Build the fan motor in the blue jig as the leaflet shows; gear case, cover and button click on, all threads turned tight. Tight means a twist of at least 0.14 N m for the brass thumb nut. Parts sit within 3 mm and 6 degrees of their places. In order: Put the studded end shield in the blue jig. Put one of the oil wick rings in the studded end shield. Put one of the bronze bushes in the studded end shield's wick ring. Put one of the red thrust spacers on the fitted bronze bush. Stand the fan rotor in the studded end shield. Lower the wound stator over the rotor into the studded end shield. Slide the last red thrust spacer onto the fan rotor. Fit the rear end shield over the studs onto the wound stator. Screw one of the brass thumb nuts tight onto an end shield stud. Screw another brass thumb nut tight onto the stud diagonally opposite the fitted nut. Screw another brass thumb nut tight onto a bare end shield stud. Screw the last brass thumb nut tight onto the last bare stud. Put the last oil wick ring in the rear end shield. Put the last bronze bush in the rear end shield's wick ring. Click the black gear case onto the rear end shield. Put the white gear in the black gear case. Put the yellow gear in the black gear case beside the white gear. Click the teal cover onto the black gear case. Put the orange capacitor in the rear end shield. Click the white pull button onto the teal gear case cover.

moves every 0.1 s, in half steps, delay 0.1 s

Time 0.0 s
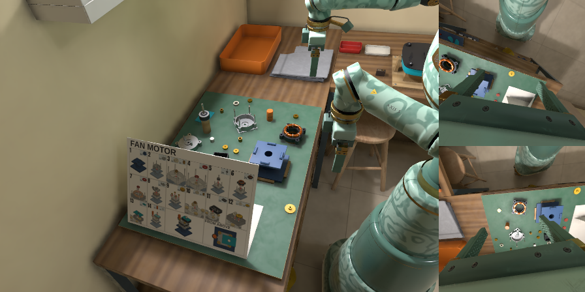C546 R563645475500600499478499402110e636589470 L561657388500600501478501403110e601597327

hold
L498500500500500502500
L486498498501502506500
L466496497500506514500
L442492498501510524500e479498489
L419486498501516535500e474496484
L397476499502522545500e465494479
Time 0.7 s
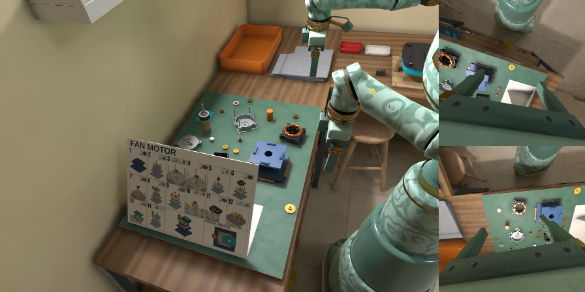C546 R563646475500600499478499402110e636589470 L555656388490600501474498403110e598597326

L377462500500530555500e456492471
L362444506499538564500e448488466
L355422511495548574500e443484461
L352400519490558583500e438478457
L364380529483566588500e436472454
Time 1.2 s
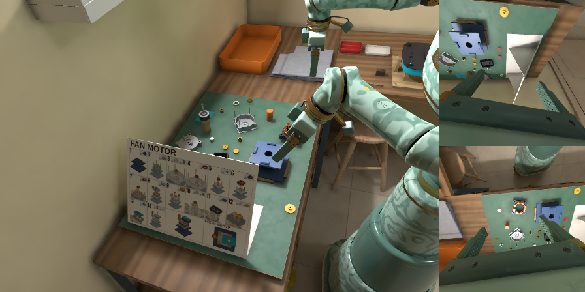C546 R563646475500600499478499402110e636589470 L519642389439578512450474418110e583593316

L385364538477574592500e435466450
L414358546468580594500e433460446
L446364551457584599500e433454444
L483384550447586599500e439450445
L514412544438588596500e444444443
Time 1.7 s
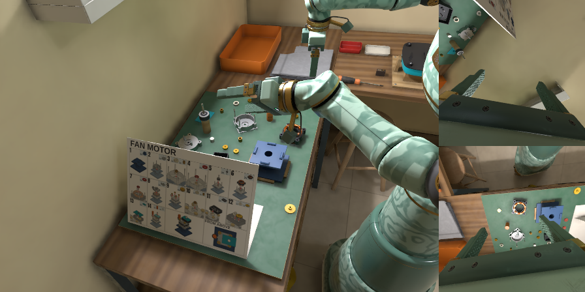C546 R563646475500600499478499402110e636589470 L495608400418522552458414471110e566582303

L536448530430586593500e448440442
L547486507425582588500e456438443
L551520483421580584500
L547546456418576577500
L534566430418568567500
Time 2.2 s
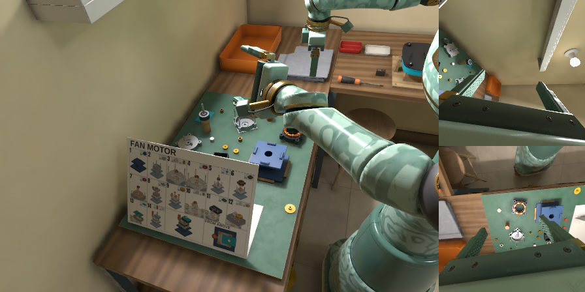C546 R563646475500600499478499403110e636589470 L505602403459520589540416537110e555567289

L521570408421560559500e479440452
L507570394426552550500e486448458
L498564389431544541500e491454462
L492552390439538532500e494458469
L489540397446530524500e498466475
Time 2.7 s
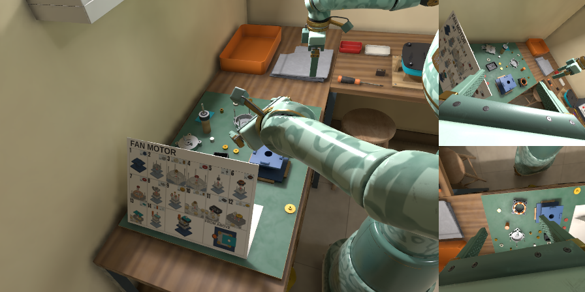C546 R563646475500600499478499402110e636590470 L508618381480559578585471544110e552556280

L488530413457522518500e499472480
L489520434468516513500e498480486
L492512458481510507500
L497504481492504503500
hold
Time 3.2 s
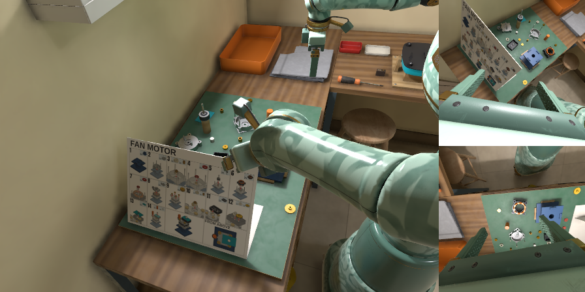C546 R563646475500600499478499402110e636590470 L505625361481580558595499532110e552550275

L502500500498500500500
hold
hold
R500498500
R492498501504498503500
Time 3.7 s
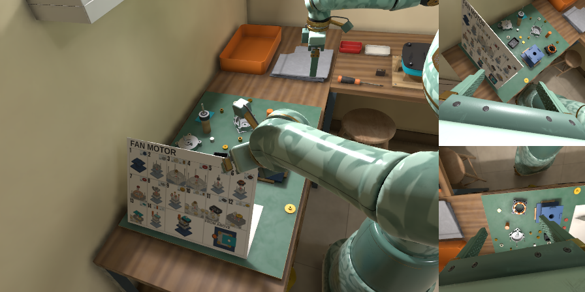C546 R563646475500600499478499402110e636589470 L505626361482581556595500531110e552549275

R481500505507496507500
R466500511510492512500
R453498517516488514500e482492512
R438496521521482519500e477488517
R426492526527478524500e475488517
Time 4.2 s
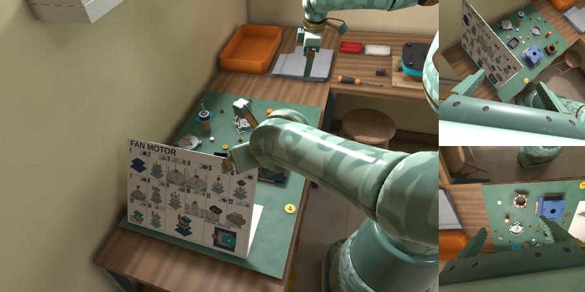C546 R555645478491599509484507401110e632588472 L505626361482581556595500531110e552549275

R413484530530472529500e474486514
R400474532538464534500e469484516
R388462530543456537500e467482519
R381450525549448537500e467480521
R376436516557440539500e465476521
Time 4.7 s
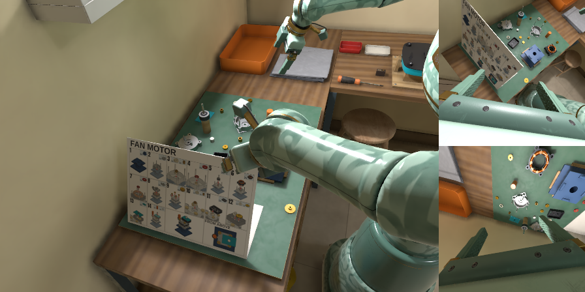C546 R530639485459586531508537408110e623584477 L505626361482581556595500531110e552549275

R377426500563430538500
R381420483570422534500
R394422466574416531500
R412432449583410524500
R433450436590406517500
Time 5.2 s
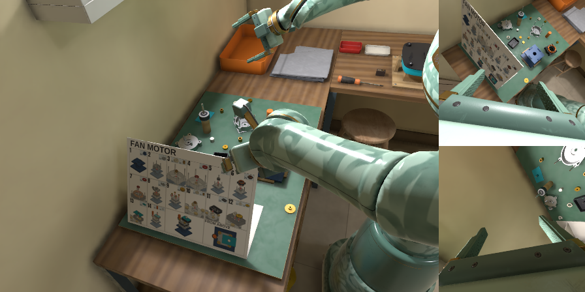C546 R500621482416547528535586463110e614576482 L505626361482581556595500531110e552549276

R456476429596404510500
R482502433596406504500
R505526440593408497500
R523546453590412493500
R539562471585416488500
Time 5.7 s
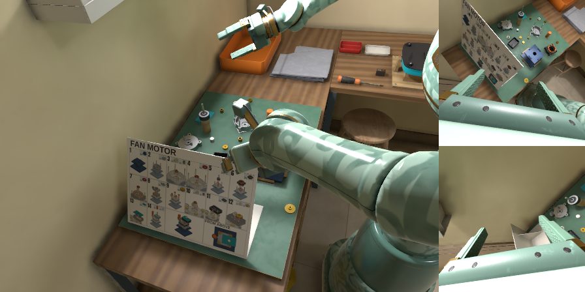C546 R492619467407534488522580556110e609570486 L505626361482581556595500531110e552549276

R554572492579422483500
R561572513572428480500
R564568530564438477500e488476512
R565560540556446478500
R560550545548454479500
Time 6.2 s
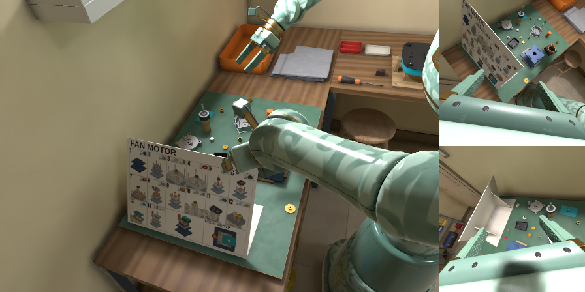C546 R505636466431564465474524594110e605563489 L505626361482581556595500531110e552549276

R552538546537464479500
R539528538529474484500e493490503
R528518528520482489500e498496502
R516510516511490494500e498498500
R507502507e498498502
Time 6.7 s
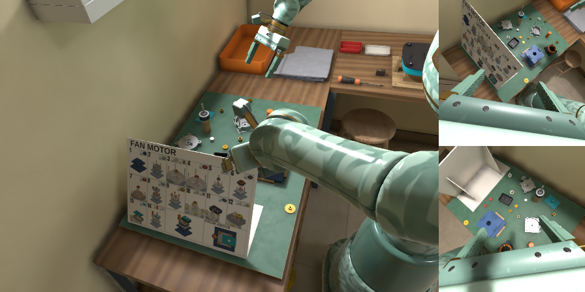C546 R517646477452583471449501586110e604560491 L505626361482581556595500531110e552549276

Re498500500
hold
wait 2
L500498500
hold
Re501502504 Le501504496
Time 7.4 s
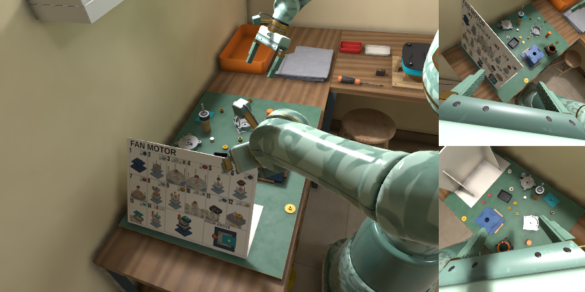C546 R518646478454584472447500585110e604560491 L505626361482581556595500531110e552549276

Re503504508 Le501508494
hold
Re503504508 Le499506494
Re503506510 Le499508494
R500498498e504508511 L502500498e499510492
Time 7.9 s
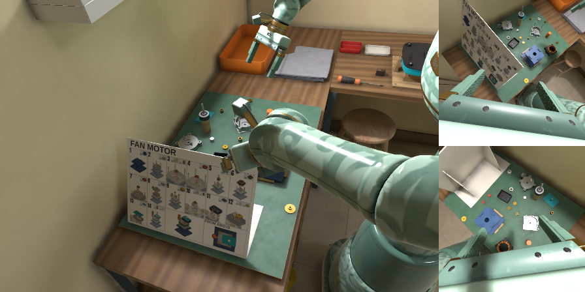C546 R518646478454584472447500585110e604560492 L505626361482581556595500531110e552550275

Re504508511 Le499510492
Re504508511 Le499512492
Re504510513 Le499514492
Re506510513 Le499514492
Re506512513 L500498500e499514492
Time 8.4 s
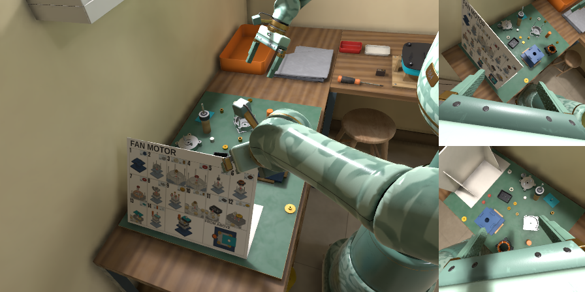C546 R518646478454584472447500585110e606562495 L505626361482581556595500531110e552554273

Re506512513 Le499516492
Re506514513 Le499518492
Re506516513 Le499518492
Re506516513 Le499520492
Re506518513 Le499520492
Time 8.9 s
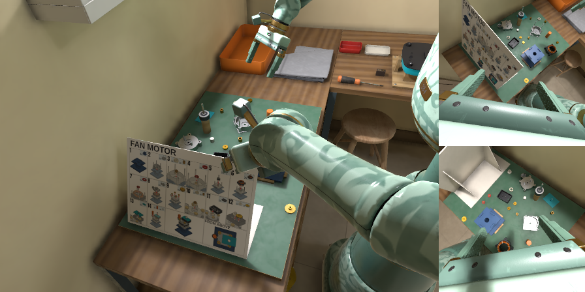C546 R518646478454584472447500585110e608567499 L505626361482581556595500531110e551559270

Re506520511 Le499522492
Re508520511 Le501522492
Re506520511 L500498500e501522492
Re506520511 Le499524494
Re506522511 Le499526494
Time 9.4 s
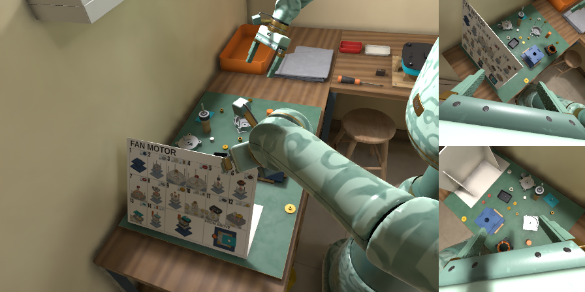C546 R518646478454584472447500585110e610572502 L505626361482581556595500531110e551565269

R500498500e507524509 Le499526494
Re507524509 Le501524494
Re505524507 Le499524494
Re505524507 L502498500e499524496
Re505522507 Le499522496
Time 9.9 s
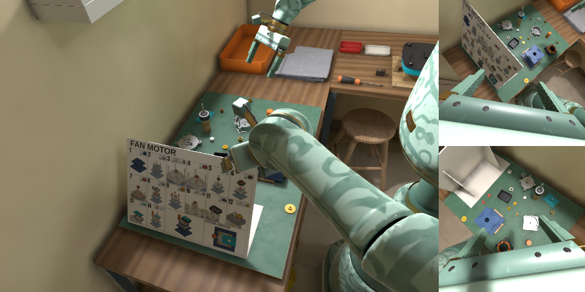C546 R518646478454584472447499585110e611577504 L505625361481581556595500531110e551570267

Re505524507 Le499524496
Re505526507 L500500502502500500500e499526496
Re503526507 Le498526498
Re503526507 Le498526498
Re503528507 Le498528498
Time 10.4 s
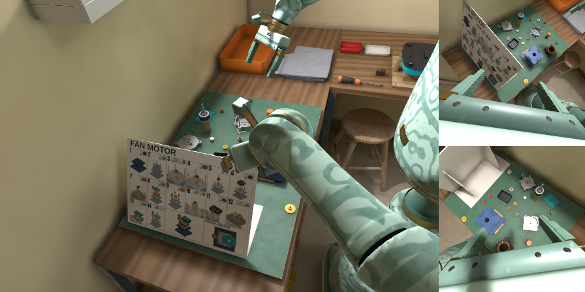C546 R518646478454584472447500585110e613583506 L505625361481580557595500531110e551576266

Re503530505 Le498528498
Re501526504 Le498524500
Re501524504 Le496522499
Re501528504 Le496526499
Re501528504 Le496526499
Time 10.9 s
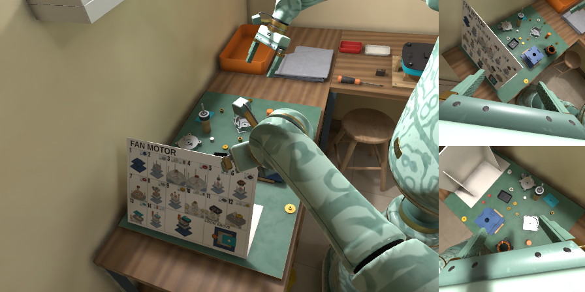C546 R518646478454584472447499585110e614590508 L505625361481580557595500531110e550583266

Re499528504 Le496526501
Re499528504 Le496526501
Re499528504 Le496526501
R500500500e497530504 Le496526501
Re497532504 L502500500e493528503
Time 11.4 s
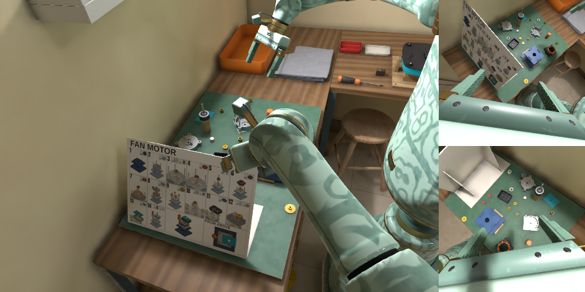C546 R518646478454584472447499585110e614599509 L505625361481580556595500531110e549591266

Re497534504 Le493530503
Re495532503 Le493528503
Re495532503 Le493528505
Re495528503 Le493526505
Re494526501
